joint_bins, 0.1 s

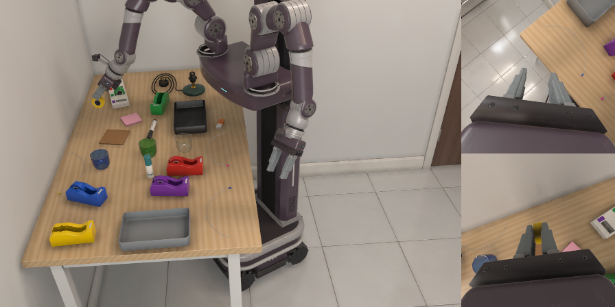R joints 5 28 30 100 55 -25 153, 535 -305 965, 52 -39 -76, -60 -80 0, 18. L joints 86 11 47 112 91 29 17, 189 479 940, 50 12 -86, 22 -97 -1, 46. Torso joints 760. Base. Camera 888 1469 1895, -38 -71 -59, -87 50 -4

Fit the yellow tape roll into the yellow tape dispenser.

128 128 128 128 128 128 128 0 128 128 128 128 128 128 128 124 128 136 151 137
